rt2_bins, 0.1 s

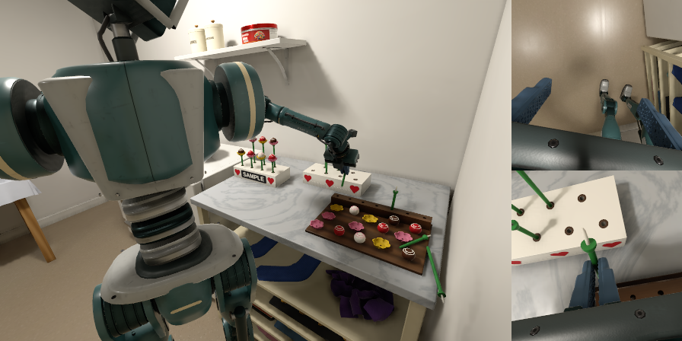R 155 -655 129, 29 -50 -81, -87 -49 -1, 7. L 473 317 269, 0 0 -100, 0 -100 0, 110. Base. Camera -513 -33 508, 87 -32 -38, -38 -92 -8

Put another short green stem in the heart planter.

0 134 122 130 121 122 149 254 128 128 128 128 128 128 0 128 128 128
